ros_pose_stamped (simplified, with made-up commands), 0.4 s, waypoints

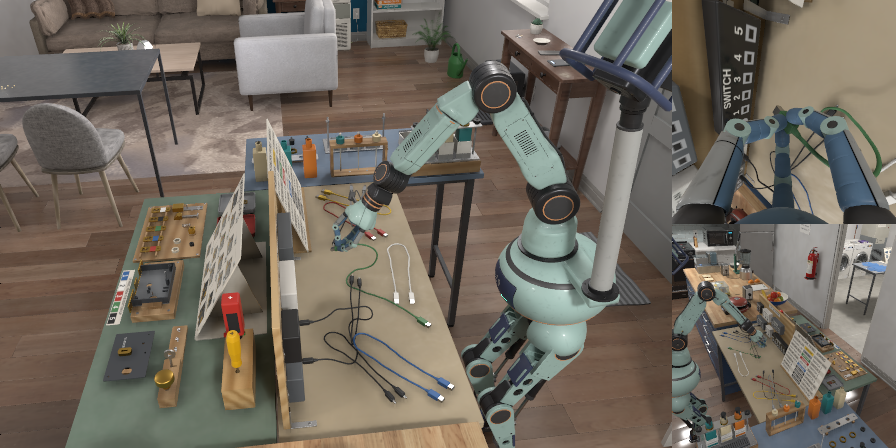R 560 -63 992, 57 2 -82, -79 28 -54, 5, tips 0 -5 144, 13 5 146, -13 5 146. Base. Camera 706 1237 1965, -9 -82 -57, -99 12 -2
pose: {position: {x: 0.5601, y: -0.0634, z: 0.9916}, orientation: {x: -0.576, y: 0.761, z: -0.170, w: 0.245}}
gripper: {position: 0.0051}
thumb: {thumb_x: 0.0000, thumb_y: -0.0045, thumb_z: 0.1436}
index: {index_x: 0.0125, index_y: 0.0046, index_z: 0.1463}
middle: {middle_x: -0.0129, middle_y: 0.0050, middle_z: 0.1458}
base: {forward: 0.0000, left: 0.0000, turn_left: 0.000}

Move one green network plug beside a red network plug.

pose: {position: {x: 0.5758, y: -0.1318, z: 0.9831}, orientation: {x: -0.437, y: 0.832, z: -0.296, w: 0.174}}
gripper: {position: 0.0000}
thumb: {thumb_x: 0.0000, thumb_y: 0.0031, thumb_z: 0.1394}
index: {index_x: -0.0056, index_y: -0.0033, index_z: 0.1361}
middle: {middle_x: 0.0041, middle_y: -0.0020, middle_z: 0.1358}
